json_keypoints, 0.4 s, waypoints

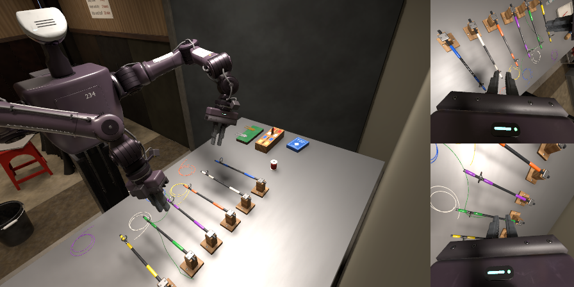R 560 -20 998, 31 11 -94, 83 46 32, 14. L 524 274 1059, 8 -50 -86, -53 -75 39, 14. Base. Camera 1033 -231 1545, -59 58 -57, 74 67 -9
{"right": {"points": [522.9, -33.5, 1111.3, 545.6, -27.7, 992.4, 573.7, -12.1, 1003.4]}, "left": {"points": [514.9, 333.7, 1162.9, 515.4, 260.9, 1066.1, 533.5, 286.5, 1052.9]}, "base": [0.0, 0.0, 0.000]}

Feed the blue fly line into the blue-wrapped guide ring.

{"right": {"points": [447.1, 4.8, 1111.2, 469.9, -3.1, 992.5, 476.8, 30.0, 996.4]}, "left": {"points": [514.7, 332.9, 1162.8, 515.2, 260.1, 1065.9, 533.3, 285.7, 1052.7]}, "base": [0.0, -0.2, 0.000]}
